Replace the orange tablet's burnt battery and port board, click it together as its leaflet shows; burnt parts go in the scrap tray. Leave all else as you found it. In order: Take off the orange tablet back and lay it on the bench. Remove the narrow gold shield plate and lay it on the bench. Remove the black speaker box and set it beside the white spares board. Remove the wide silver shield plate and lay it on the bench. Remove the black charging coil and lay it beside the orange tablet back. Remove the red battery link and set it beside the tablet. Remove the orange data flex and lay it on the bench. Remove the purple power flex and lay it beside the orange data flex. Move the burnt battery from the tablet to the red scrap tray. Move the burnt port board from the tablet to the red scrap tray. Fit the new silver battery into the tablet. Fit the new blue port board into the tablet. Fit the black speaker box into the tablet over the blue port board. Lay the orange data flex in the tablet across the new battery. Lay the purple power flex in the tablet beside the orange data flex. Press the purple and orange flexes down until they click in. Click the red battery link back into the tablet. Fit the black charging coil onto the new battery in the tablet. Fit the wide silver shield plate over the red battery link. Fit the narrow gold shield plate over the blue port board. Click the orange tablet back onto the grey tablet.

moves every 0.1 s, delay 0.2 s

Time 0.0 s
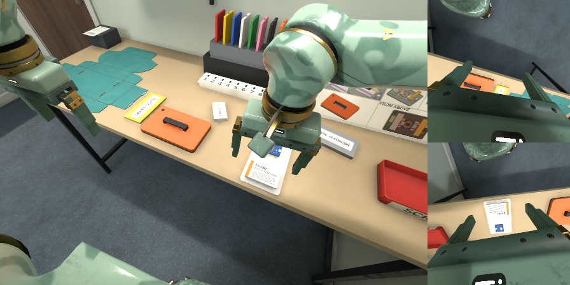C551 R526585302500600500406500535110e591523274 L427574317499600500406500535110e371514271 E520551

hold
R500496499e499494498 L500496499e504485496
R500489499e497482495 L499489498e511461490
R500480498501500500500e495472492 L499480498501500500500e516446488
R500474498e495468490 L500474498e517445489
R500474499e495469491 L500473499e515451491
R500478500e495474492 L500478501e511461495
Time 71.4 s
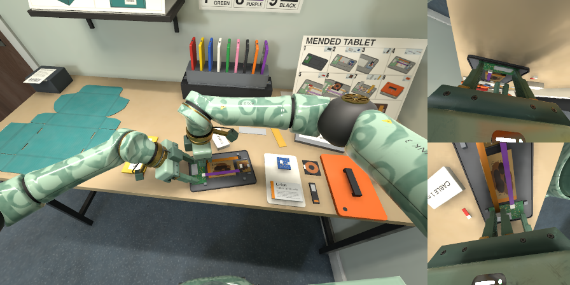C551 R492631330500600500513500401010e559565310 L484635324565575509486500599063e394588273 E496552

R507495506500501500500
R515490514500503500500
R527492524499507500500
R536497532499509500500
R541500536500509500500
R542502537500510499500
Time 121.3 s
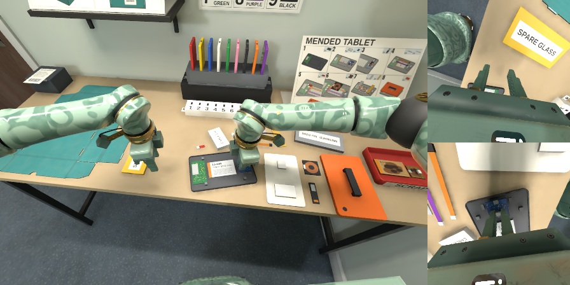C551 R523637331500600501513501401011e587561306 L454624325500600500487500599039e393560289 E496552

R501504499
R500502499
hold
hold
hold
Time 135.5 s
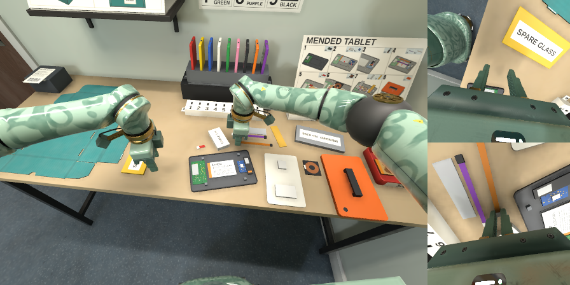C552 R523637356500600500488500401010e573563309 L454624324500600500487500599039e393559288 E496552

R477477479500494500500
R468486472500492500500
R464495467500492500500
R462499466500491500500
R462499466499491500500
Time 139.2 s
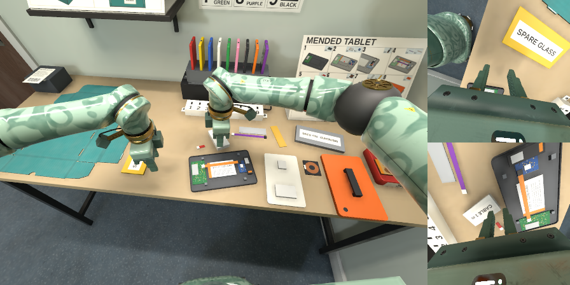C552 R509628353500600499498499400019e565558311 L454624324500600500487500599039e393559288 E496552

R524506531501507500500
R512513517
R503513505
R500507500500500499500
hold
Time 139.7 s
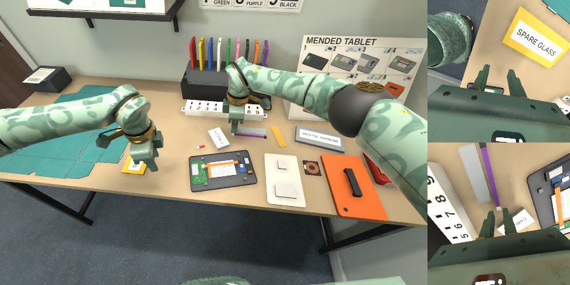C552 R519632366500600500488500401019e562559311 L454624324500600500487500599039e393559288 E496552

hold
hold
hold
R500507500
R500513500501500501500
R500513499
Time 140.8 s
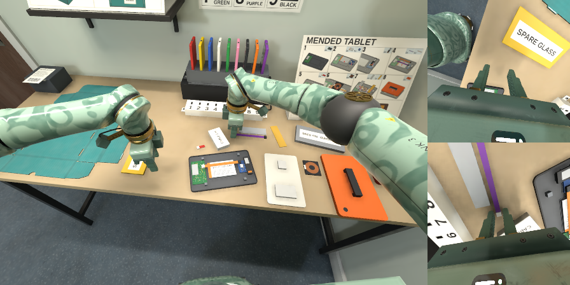C552 R519638366500600500488500401019e560564310 L454624324500600500487500599039e393559288 E496552

hold
R500499499500500500481
hold
hold
hold
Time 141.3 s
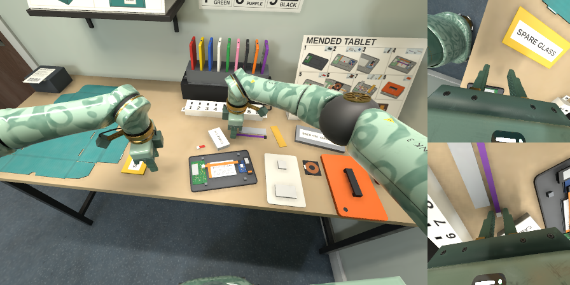C552 R519639366500600500488500401010e560564310 L454624324500600500487500599039e393559288 E496552

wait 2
R500489499
R499478497
R493473487500498500500
R485476474500496500500
R479485464500494500500
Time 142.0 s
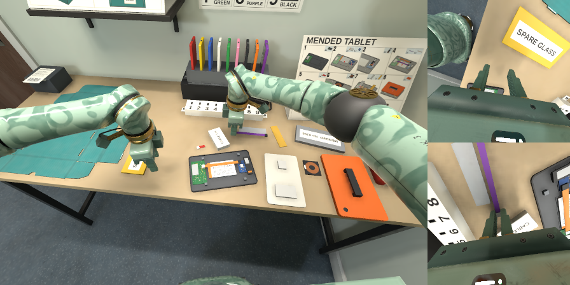C552 R519633365500600501488501401010e564560311 L454624324500600500487500599039e393559288 E496552

R476494458499493500500
R475499456499493500500
R474500456499493500500
R474500455499492500500
R475500455499492500500
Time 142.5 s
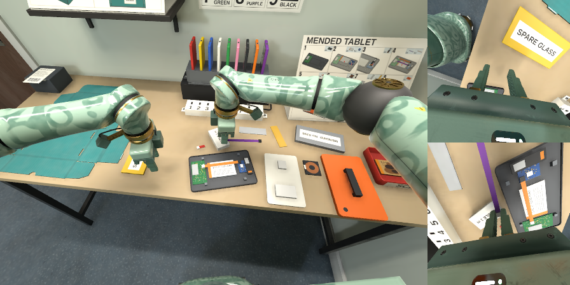C552 R507628345500600501500501400010e568558311 L454624324500600500487500599039e393559288 E496552

R476501458500493500500
R478502462500494500500
R485507474499496500500
R493512488
R498509497
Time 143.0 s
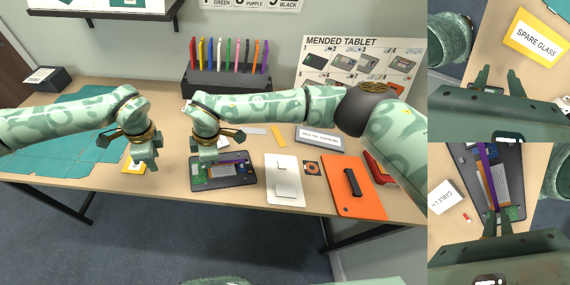C552 R495628325500600501512501401010e564560311 L454624324500600500487500599039e393559288 E496552

R500503499
hold
hold
hold
R500505499
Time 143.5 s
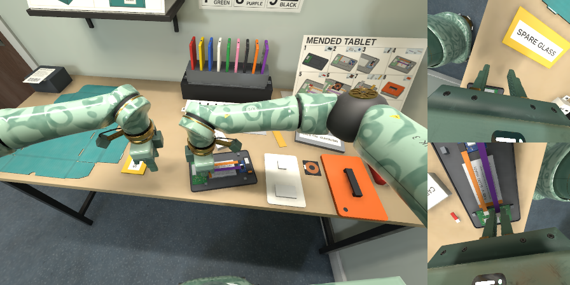C551 R493632322500600500513500401010e562562310 L454624324500600500487500599039e393559288 E496552

R500510499500499500500
R500510499
R500508499
R500506499
R500504500
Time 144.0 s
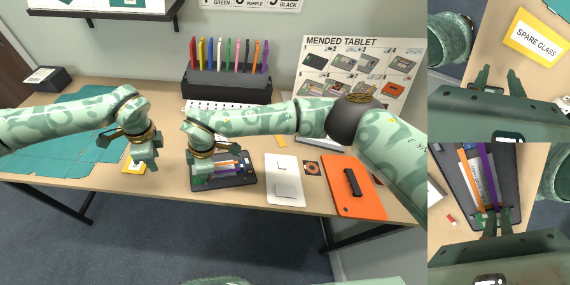C552 R493636321500600500514500401010e562565309 L454624324500600500487500599039e393559288 E496552

R500502500
hold
R500500499501500501500
hold
hold
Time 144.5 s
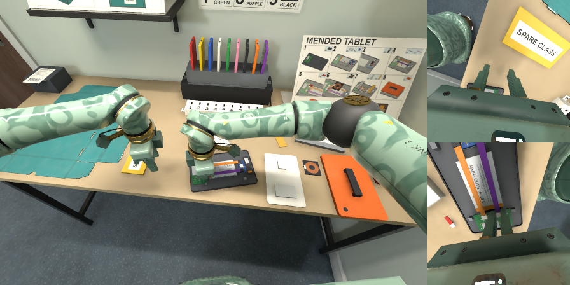C551 R493637322500600500514500401010e561565309 L454624324500600500487500599039e393559288 E496552

hold
R500501500500500500510
R500501500500500500509
hold
hold
R502494501
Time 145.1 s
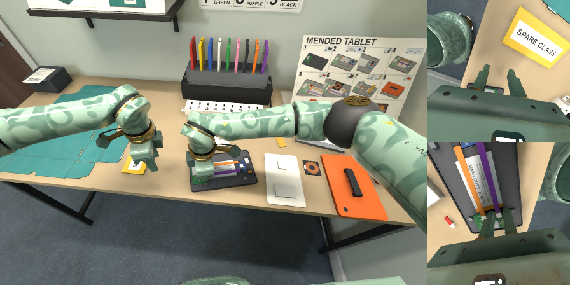C552 R493637321500600500514500401019e562565309 L454624324500600500487500599039e393559288 E496552

R506486502
R517486507500500500503
R531493514
R534500515
R525507510
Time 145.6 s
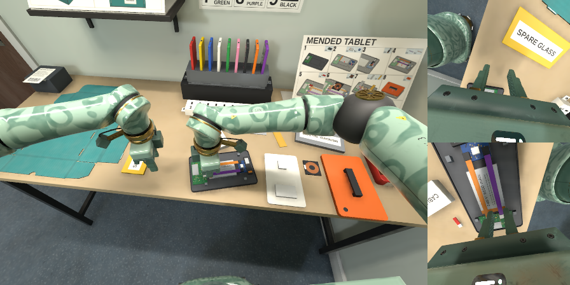C551 R499633324500600501514501401022e565563310 L454624324501600500487500599039e393559288 E496552

R513509504
R504508501
R501506500
R500507500
R500510500
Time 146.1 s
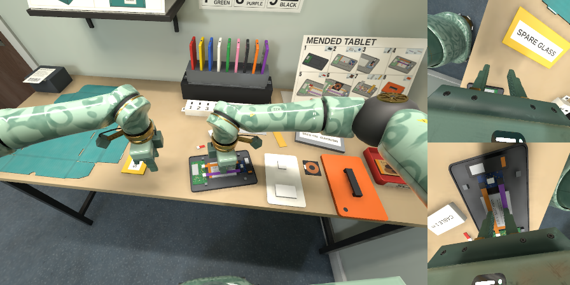C551 R508636328500600500514500401022e574563309 L454624324500600500487500599039e393559288 E496552

R500513500
R500515500
R500516500
R500512500
R500505500
R500500500
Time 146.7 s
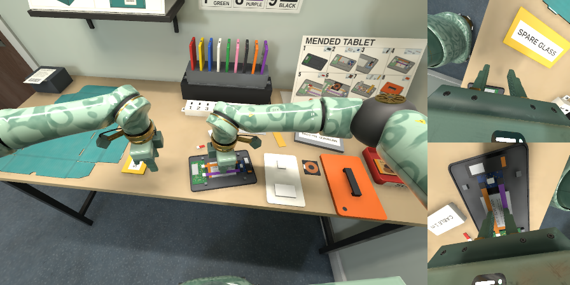C551 R507636328500600500514500401022e574564309 L454624325500600500487500599039e393559289 E496552

R500496500
R500494500
hold
hold
hold
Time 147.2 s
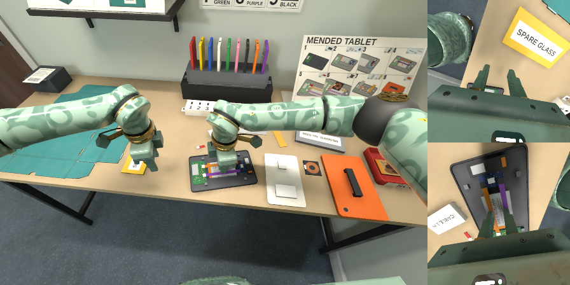C552 R508635328500600500514500401022e574563308 L454624324500600500487500599039e393559288 E496552

R500489500500501500512
R498479503500500500500
R490481516499495503500
R480489529498490506500
R475496537498488507500
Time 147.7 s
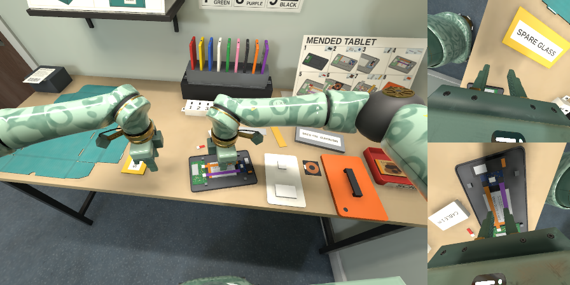C551 R507629329499600500515501401022e573559310 L454624324500600500487500599039e393559288 E496552

R474499539498488507500
R475502538498488507500
R478505533499489506500
R487511520500494504500
R495514507501498502500
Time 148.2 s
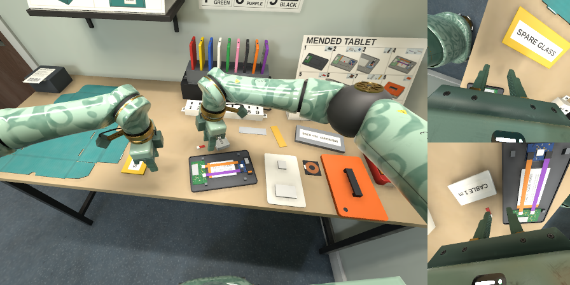C552 R494628349487599494536499407034e556560311 L454624324500600500487500599039e393559288 E496552

R499510501
hold
hold
hold
hold
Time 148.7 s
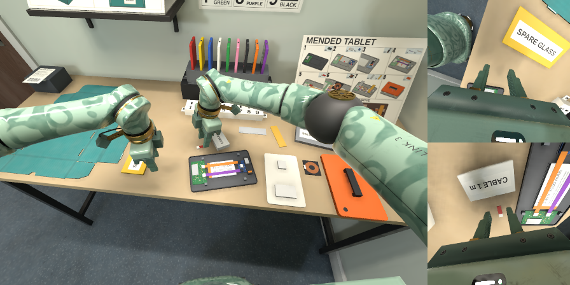C552 R492633353485599494539500408034e553563310 L454624324500600500487500599039e393559288 E496552

R498507498500500500488
R496514497500501500500
R497513498
R499509499
R500505499500500500500
R500503499
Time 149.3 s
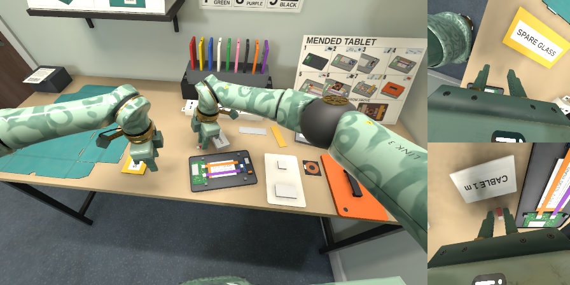C552 R491637352485599494538500408022e550566309 L454624324500600500487500599039e393559288 E496552

hold
hold
R500501500500500500478
hold
R500501500
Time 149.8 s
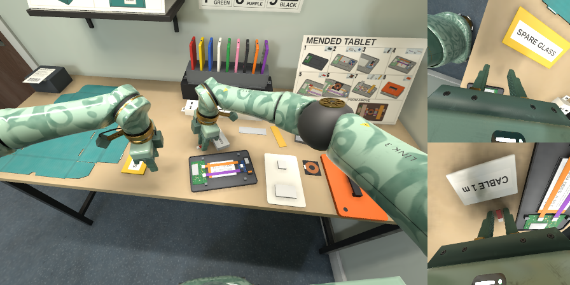C552 R490638352485599494538500408021e550566309 L454624324500600500487500599039e393559288 E496552

hold
hold
hold
R500490499
R501478497
R503471489500503498500
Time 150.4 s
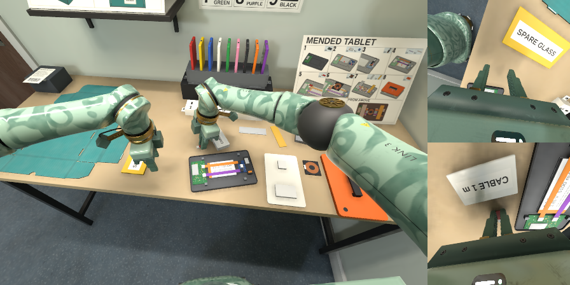C551 R490638352485599494538500408009e550566309 L454624324500600500487500599039e393559288 E496552

R505473478501506496500
R509482466502510494500
R511493457501512493500
R511500454501513492500
R510503458501513492500
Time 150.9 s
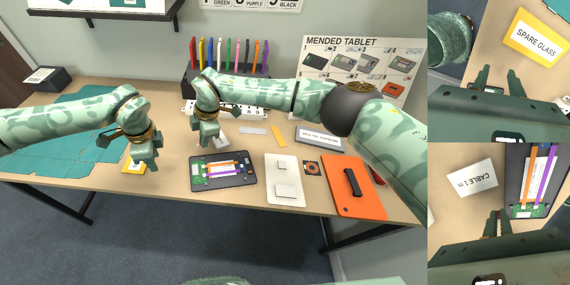C552 R493626341491600498528501404009e562559311 L454624324500600500487500599039e393559288 E496552

R507509472501508495500
R503513487500503498500
R501510496
hold
hold
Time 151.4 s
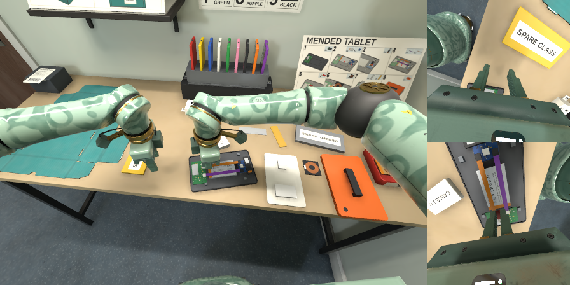C552 R497631326500600500513500401009e565561310 L454624324500600500487500599039e393559288 E496552

hold
hold
R501505499
R501509499500500499500
R501510499
R500508499
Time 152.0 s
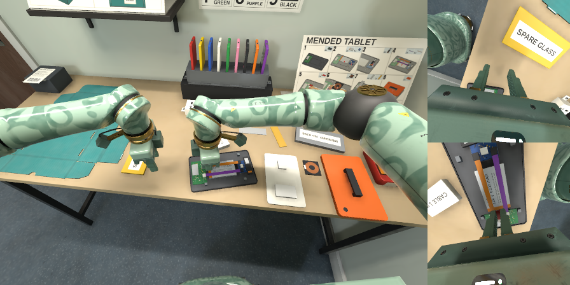C552 R497632326500600500513500401009e565561310 L454624324500600500487500599039e393559288 E496552

R500506500
R500503500
hold
hold
hold
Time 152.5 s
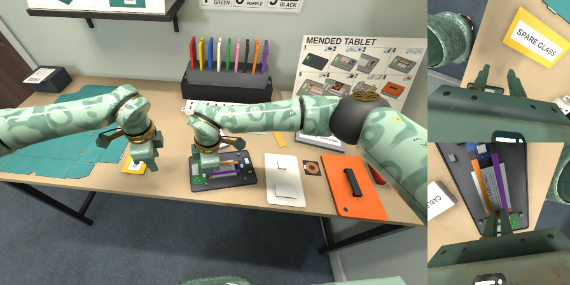C552 R497636326501600500513500401009e564563310 L454624324500600500487500599039e393559288 E496552

hold
hold
R500500500500500500510
R500500500500500500507
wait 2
R500497499
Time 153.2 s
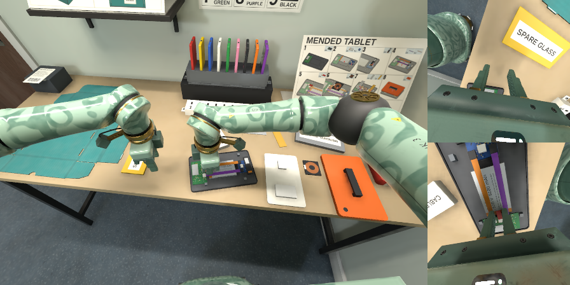C552 R497636326501600500513500401016e564563310 L454624324500600500487500599039e393559288 E496552

R500494499
R500494499
R499497499
R498499500
hold
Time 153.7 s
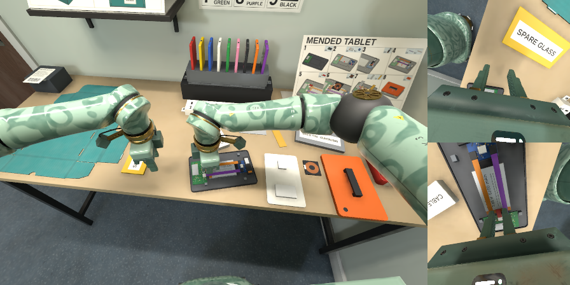C552 R497634326500600500513500401016e564562310 L454624324500600500487500599039e393559288 E496552

hold
R500500499500500500484
hold
hold
hold
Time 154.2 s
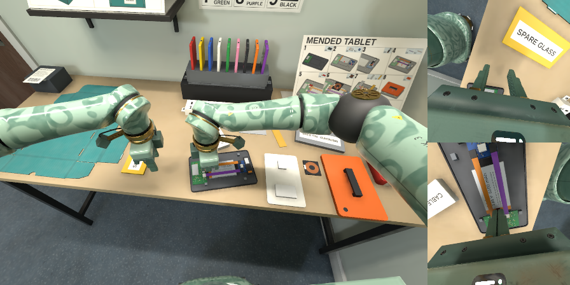C552 R496634326501600500513500401000e563562310 L454624324500600500487500599039e393559288 E496552

hold
R500502499
R500505499
R500506500
R500505500
R501507500
R501508500
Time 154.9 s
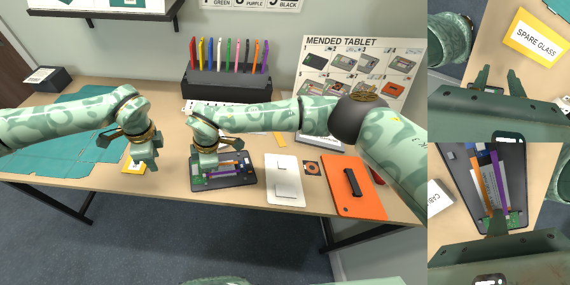C551 R496636326500600500513500401000e563563310 L454624324500600500487500599039e393559288 E496552

R501505500
R500501500
R500497500
R500494500
R500494500
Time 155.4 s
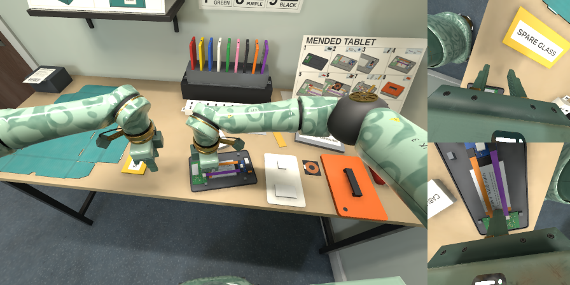C552 R496636326501600500513500401000e563563310 L454624324500600500487500599039e393559288 E496552

hold
hold
hold
R503488499500500500540
R510478499500501500540
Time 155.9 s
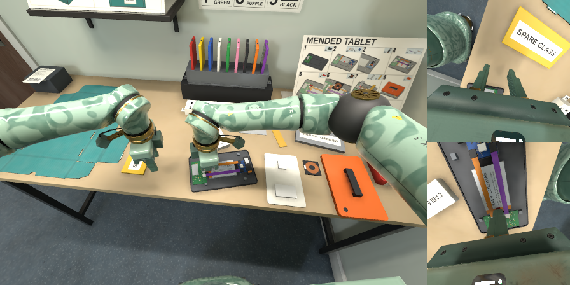C552 R496634326501600500513500401000e563562310 L454624324500600500487500599039e393559288 E496552

R527483501500502500540
R545493502500504500529
R555499502500505500500e550493491
R556500502500505500500e550492487
R555500502499505500500
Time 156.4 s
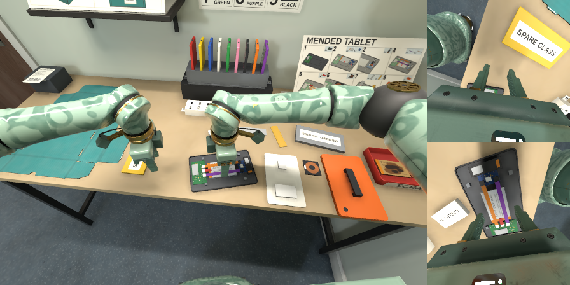C552 R513628326500600501508500400066e580557308 L454624324500600500487500599039e393559288 E496552

R556500502499505499500
R556500502500505499500
R556500502500505500500
R555500501500504500500
R555500501500504499500
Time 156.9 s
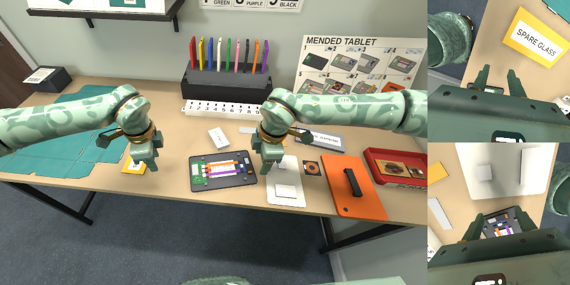C552 R540628327500600500500500400066e601555299 L454624324500600500487500599039e393559288 E496552

R555499502500505499500
R555499502499505499500
R554500502499505499500
R549502501500505500500e519493476
R533509501
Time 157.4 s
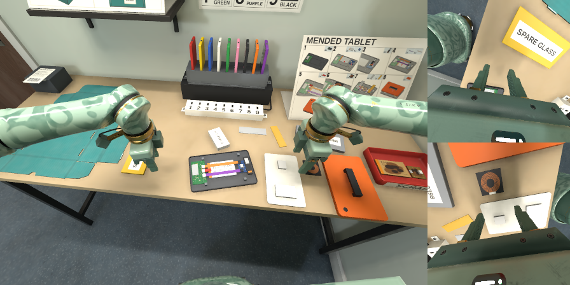C552 R570628328500600500491500400066e619552284 L454624324500600500487500599039e393559288 E496552

R515514500
R504511500500500499500
hold
hold
hold
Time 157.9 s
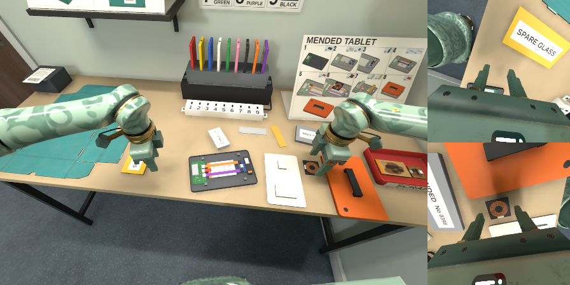C552 R582632328500600500488500401066e624552277 L454624324500600500487500599039e393559288 E496552

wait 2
R499507500
R499514500
R499513499
R499508499
R500505499
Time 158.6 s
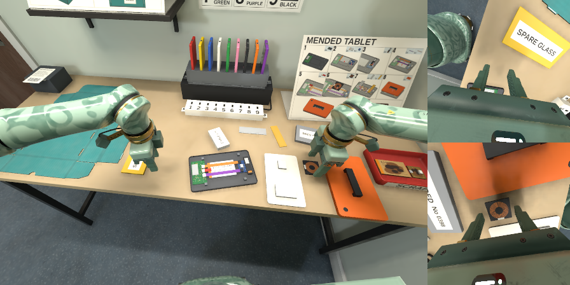C551 R581635328500600500488500401066e624553277 L454624324500600500487500599039e393559288 E496552

R500503500
R500502500
hold
hold
R500499499500501500460
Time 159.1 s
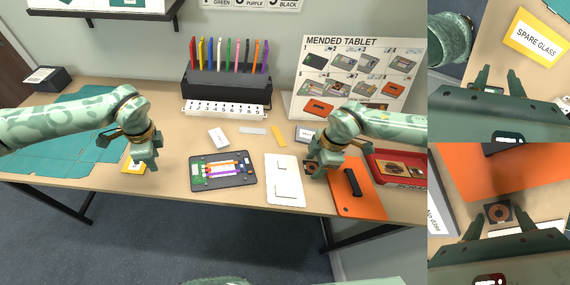C552 R581638328500600500488500401066e623554278 L454624324500600500487500599039e393559288 E496552

R500499500500501500460
R500499500500500500460
R500499500500499500490
R500499499500500500490
R500500499500500500490
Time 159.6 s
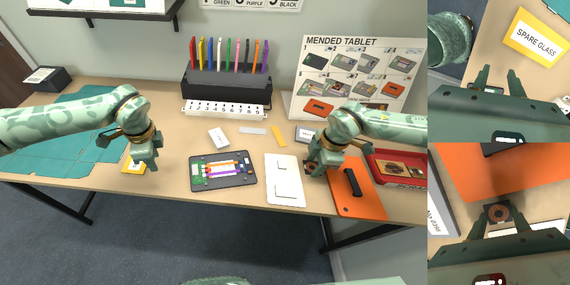C552 R581638328500600500487500401053e623554278 L454624324500600500487500599039e393559288 E496552

hold
hold
R500499500
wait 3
R500489499
R497477499
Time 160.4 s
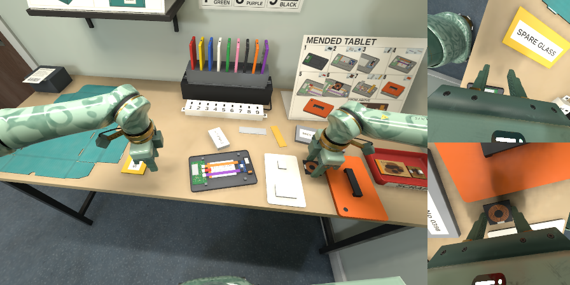C552 R581638328500600500487500401053e623554278 L454624324500600500487500599039e393559288 E496552

R484473499500499500500
R470476499500497500500
R458485499500496500500
R452495499500495500500
R450500499500495500500e473504529
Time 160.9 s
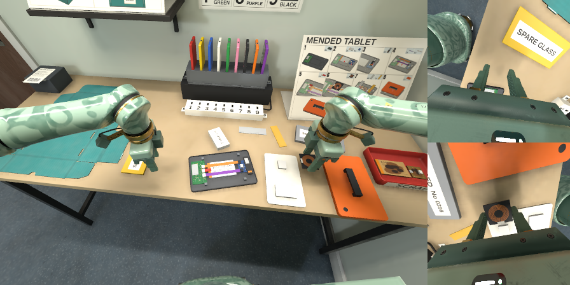C552 R570627328500600500491500400053e621551282 L454624324500600500487500599039e393559288 E496552

R449500498500495501500e470502529
R449499498500495501500
R450499499500495501500
R450499499500495500500
R450499498500495500500
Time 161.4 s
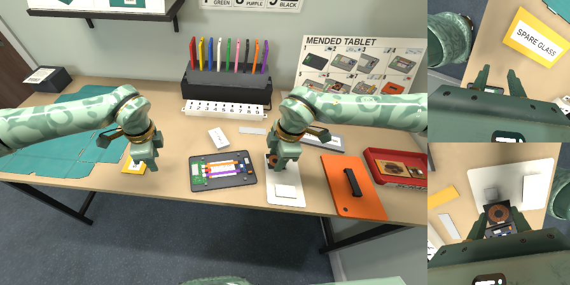C552 R543627328500600500500500400053e604554297 L454624324500600500487500599039e393559288 E496552

R449499498500495501500
R450500498500495501500
R452500498500495500500
R456500498501495501500
R469504498501497501500
